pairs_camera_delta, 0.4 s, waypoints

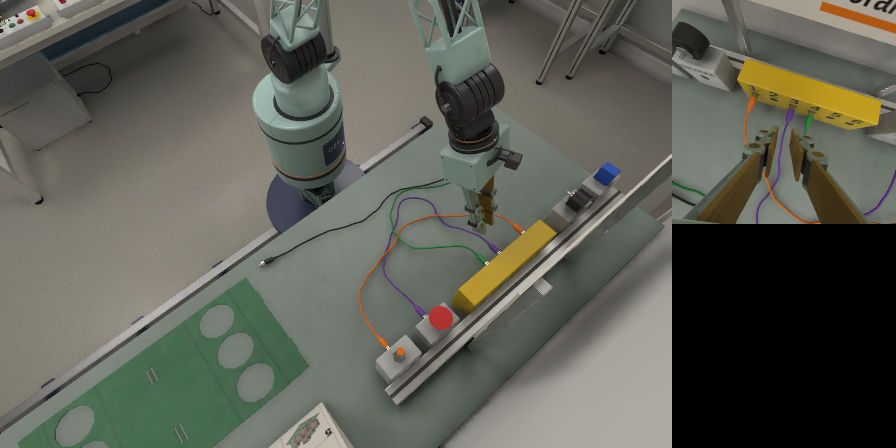R 339 -8 919, 33 64 70, -67 68 -31, 22. Base. Camera 953, -8 -47 -88

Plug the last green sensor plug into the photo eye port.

position x=+42 y=-97 z=+51 rotation rx=-1.5 ry=-12.9 rz=-24.7 | base forward=+0 left=+0 turn_left=+0.0
